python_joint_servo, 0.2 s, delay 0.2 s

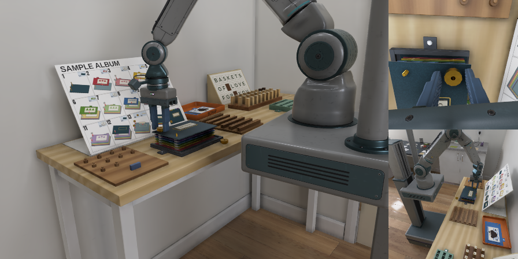R joints 1 37 22 114 -24 34 -54, 504 134 68, 0 0 -100, 100 4 0, 35. Torso joints 510. Base. Camera -169 797 338, 60 -74 -29, -78 -62 -4
arm.servo_j([0.012, 0.643, 0.383, 1.985, -0.423, 0.589, -0.951])
arm.gripper.move(0.035)
torso.move(0.510)
base.move(0.000, 0.000, 0.000)

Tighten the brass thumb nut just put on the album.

arm.servo_j([0.149, 0.687, 0.561, 1.985, -0.618, 0.640, -1.536])
arm.gripper.move(0.000)
